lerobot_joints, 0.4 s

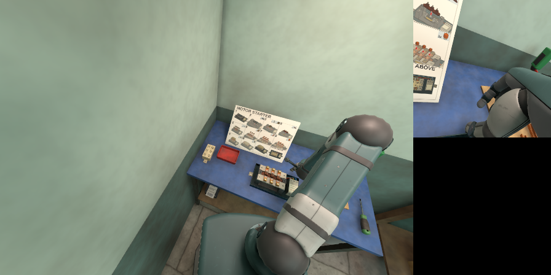R joints 37 54 118 -35 20, 495 -299 130, 24 8 -97, 59 -80 8, 16, tips 15 25 124, 16 69 126, 6 43 74. Torso joints 811. Base. Camera 16 180 956, 62 6 -78, 9 -100 0
{"j1.pos": 37.3, "j2.pos": 53.8, "j3.pos": 117.5, "j4.pos": -34.6, "j5.pos": 20.5, "grip.pos": 17, "thumb_x.pos": 15.1, "thumb_y.pos": 25.3, "thumb_z.pos": 124.4, "index_x.pos": 15.6, "index_y.pos": 69.1, "index_z.pos": 125.6, "middle_x.pos": 6.2, "middle_y.pos": 43.4, "middle_z.pos": 74.2, "t1.pos": 810.6, "forward.pos": 0.0, "left.pos": 0.0, "turn_left.pos": 0.0}

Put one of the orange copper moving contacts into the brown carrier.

{"j1.pos": 44.8, "j2.pos": 56.3, "j3.pos": 114.8, "j4.pos": -37.7, "j5.pos": 30.5, "grip.pos": 16, "thumb_x.pos": 15.1, "thumb_y.pos": 25.4, "thumb_z.pos": 124.4, "index_x.pos": 15.6, "index_y.pos": 68.8, "index_z.pos": 125.6, "middle_x.pos": 6.1, "middle_y.pos": 43.6, "middle_z.pos": 74.3, "t1.pos": 810.6, "forward.pos": 0.0, "left.pos": 0.0, "turn_left.pos": 0.0}
